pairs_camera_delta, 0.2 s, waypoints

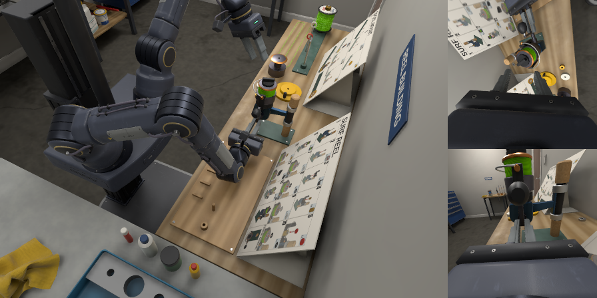R 114 -92 987, 43 -71 56, 90 35 -25, 9. L 106 -291 867, 44 70 56, -50 -32 80, 50. Base. Camera 802, 2 -61 -79

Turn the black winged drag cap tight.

R: position x=-1 y=+1 z=-1 rotation rx=+0.0 ry=-0.3 rz=-0.3 grip=+21 | L: position x=+0 y=+0 z=+0
